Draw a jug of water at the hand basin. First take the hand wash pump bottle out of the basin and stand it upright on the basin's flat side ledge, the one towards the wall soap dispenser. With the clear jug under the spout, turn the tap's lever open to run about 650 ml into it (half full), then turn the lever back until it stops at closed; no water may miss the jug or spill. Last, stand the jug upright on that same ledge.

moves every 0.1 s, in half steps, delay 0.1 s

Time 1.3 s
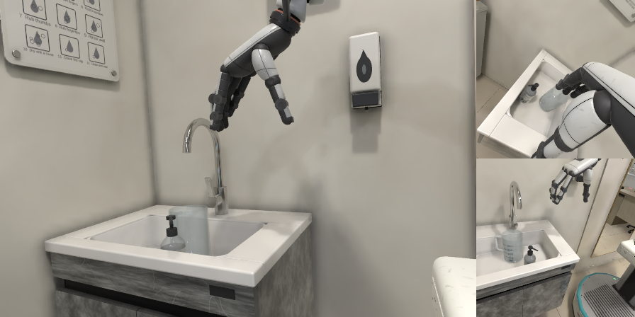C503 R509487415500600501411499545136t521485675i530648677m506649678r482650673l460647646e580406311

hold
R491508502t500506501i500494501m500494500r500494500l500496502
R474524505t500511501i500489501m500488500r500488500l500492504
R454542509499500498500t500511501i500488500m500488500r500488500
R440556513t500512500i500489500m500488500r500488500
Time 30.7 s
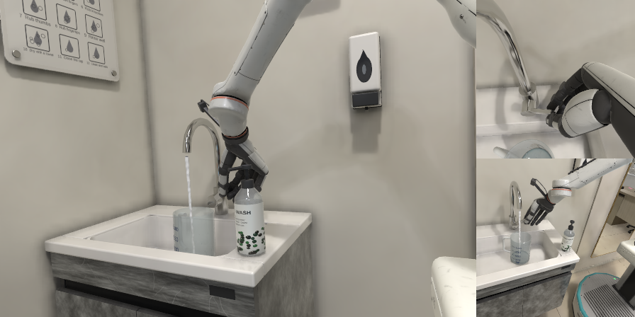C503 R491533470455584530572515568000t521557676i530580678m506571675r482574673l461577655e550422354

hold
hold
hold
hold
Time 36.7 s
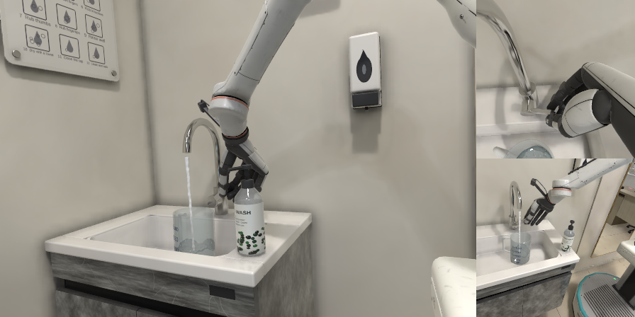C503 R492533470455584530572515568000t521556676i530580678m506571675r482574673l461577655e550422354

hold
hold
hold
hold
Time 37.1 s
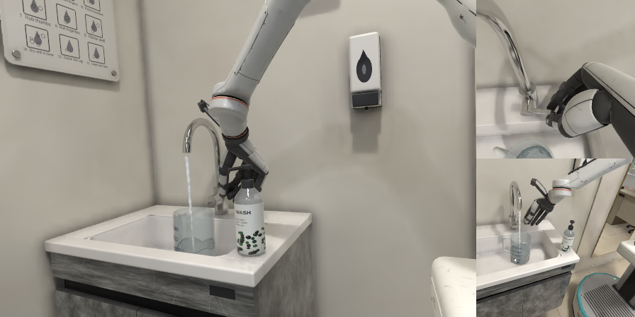C503 R492533470455584530572515568000t521556676i530580678m506571675r482574673l461577655e550422354

hold
hold
hold
hold
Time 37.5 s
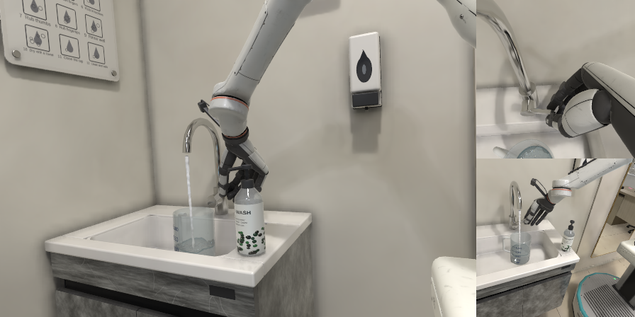C503 R492533470455584530572515568000t521556676i530580678m506571675r482574673l461577655e550422354

hold
hold
hold
hold
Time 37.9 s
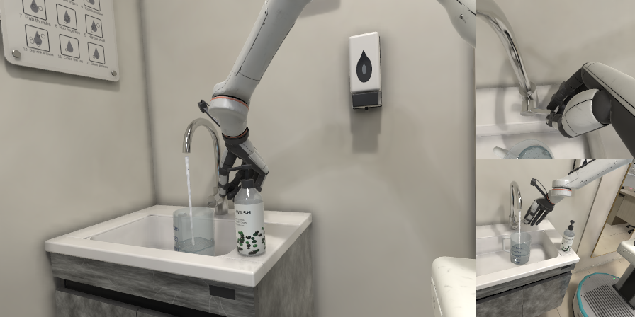C503 R492533470455584530572515568000t521556676i530580678m506571675r482574673l461577655e550422354

hold
hold
hold
R500486503
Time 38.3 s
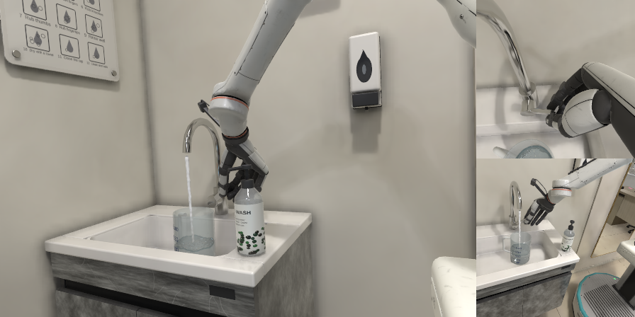C503 R492533470455584530572515568000t521556676i530580678m506571675r482574673l461577655e550422354

R490474507
R478464514
R469464519
R461470522
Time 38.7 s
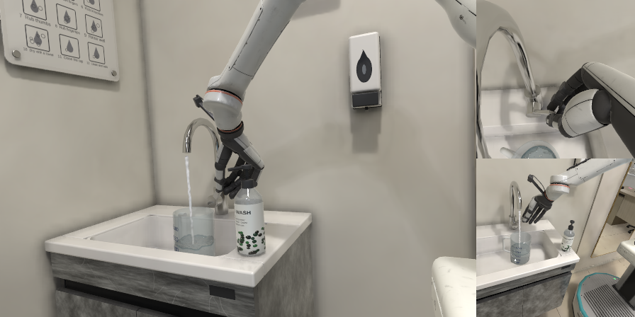C503 R488529471455585529573515567000t520557676i529581678m506571675r482574673l461577655e549423354

R460478523
R461486522
R466494518
R480498513
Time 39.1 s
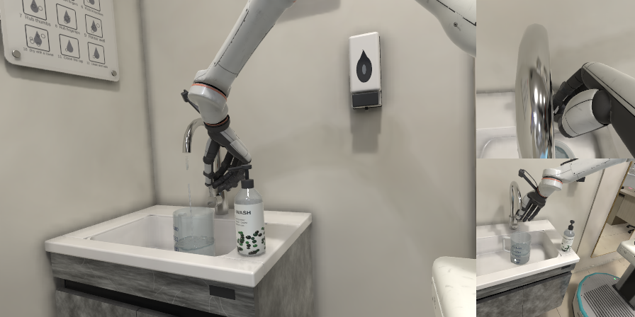C503 R479525476456585529573515567000t520557676i530581678m506571675r482574673l461577655e545427357

hold
Rt510523491
hold
hold
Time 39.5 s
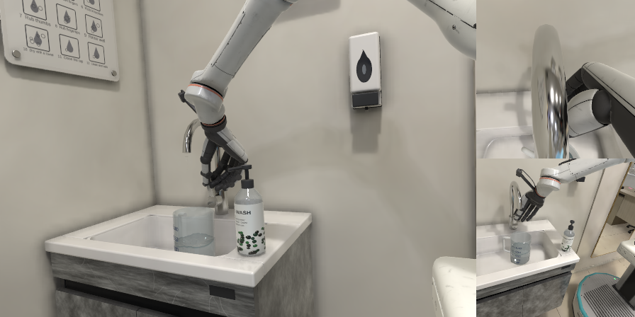C503 R479525476456585529573515567000t519558676i530581678m506571675r482574673l461577655e544427357

R501498502t507515495i499490497
R504498499t502503499i500498499
R504498499t500499500i500501500m500501500r500501500l500501500
R504498499t500499500i500501500m500502500r500502500l500502500
